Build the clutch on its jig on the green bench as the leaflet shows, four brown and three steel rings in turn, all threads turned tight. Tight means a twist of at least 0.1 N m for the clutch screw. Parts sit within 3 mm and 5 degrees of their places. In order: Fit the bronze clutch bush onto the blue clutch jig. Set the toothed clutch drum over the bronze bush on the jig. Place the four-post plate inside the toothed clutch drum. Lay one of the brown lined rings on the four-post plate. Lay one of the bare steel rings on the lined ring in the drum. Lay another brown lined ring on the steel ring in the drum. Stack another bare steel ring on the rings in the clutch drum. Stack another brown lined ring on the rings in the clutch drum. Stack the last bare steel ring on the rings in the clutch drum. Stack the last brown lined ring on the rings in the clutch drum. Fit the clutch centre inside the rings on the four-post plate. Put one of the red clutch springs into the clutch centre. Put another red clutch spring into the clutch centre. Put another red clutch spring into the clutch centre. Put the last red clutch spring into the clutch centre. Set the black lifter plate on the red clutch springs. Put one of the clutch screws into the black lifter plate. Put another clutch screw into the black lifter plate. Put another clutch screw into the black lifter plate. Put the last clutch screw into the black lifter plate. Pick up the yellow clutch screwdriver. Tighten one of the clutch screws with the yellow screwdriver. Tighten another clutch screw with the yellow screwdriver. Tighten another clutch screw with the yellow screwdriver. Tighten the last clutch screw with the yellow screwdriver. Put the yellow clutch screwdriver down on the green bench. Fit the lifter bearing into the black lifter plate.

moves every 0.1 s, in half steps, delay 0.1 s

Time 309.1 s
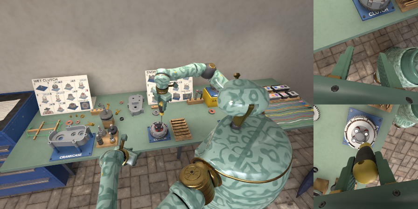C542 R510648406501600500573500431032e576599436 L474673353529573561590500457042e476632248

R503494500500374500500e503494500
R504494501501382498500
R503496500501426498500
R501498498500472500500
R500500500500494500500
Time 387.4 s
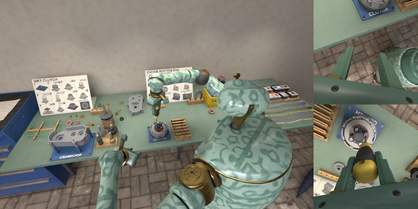C542 R502654405500600500429500429032e569608434 L475673353529573561590500457042e476632248

R503506503500624500500
R503506500502624501500
R503506500500624500500
R503506500500624500500
R503506500500622500500
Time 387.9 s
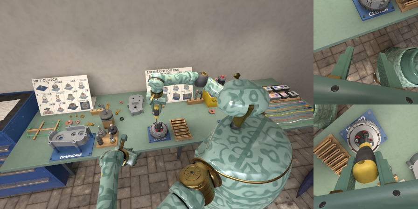C542 R502654405499600500405499531032e568613435 L475673353529573561590500457042e476632248

R503506500501622498500e491528498
R503506500501624498500
R501508498500626500500
R501506498500616500500
R503498500500576500500
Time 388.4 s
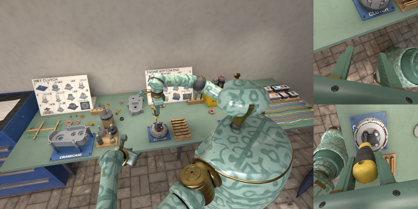C542 R502654405499600500484500599032e566619435 L475673353529573561590500457042e476632248

R503488500500522497500
R503486500500456497500
R503488500501404498500
R502492501501380498500
R500492503501376498500
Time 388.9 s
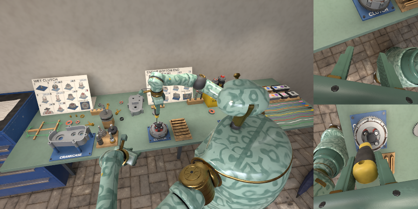C542 R503652405500600500463500593032e566617434 L475673353529573561590500457042e476632248

R497494503500376500500
R499494502500376500500e507484501
R499494502500374500500
R500494500501374498500
R500494500501376498500
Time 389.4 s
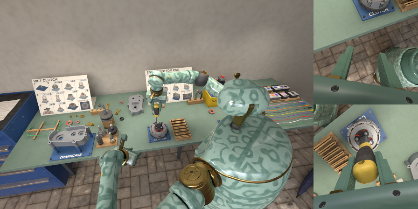C542 R502651406500600500400500507032e568611434 L474673353529573561590500457042e476632248

R498494499501374498500
R498494499500374500500
R498494499500376500500
R498494499501376498500e500490494
R500494497501376498500
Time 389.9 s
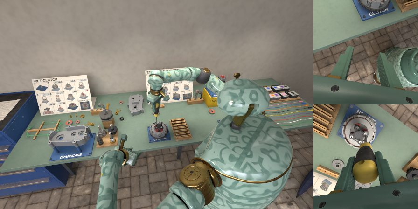C542 R502650406500600500450500413032e569605433 L474673353529573561590500457042e476632248

R500494497501376498500
R501494498500376500500
R503494497500374500500
R501494498501374498500
R501494498501374498500
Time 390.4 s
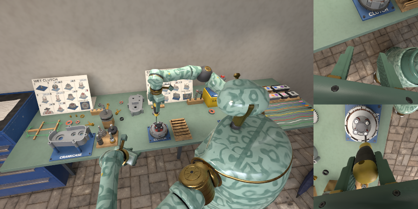C542 R502649405500600500556500417032e570601431 L474673353529573561590500457042e476632248

R503494497501376498500
R504496498501376498500
R503496500501382498500
R503496500501422498500
R501496498500470500500
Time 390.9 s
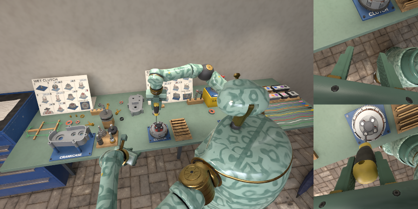C542 R502648405500600500600500510032e570598430 L474673353529573561590500457042e476632248

R501498498
hold
R500500500500500500500
hold
R501508498500504500500
R503524500500514500500
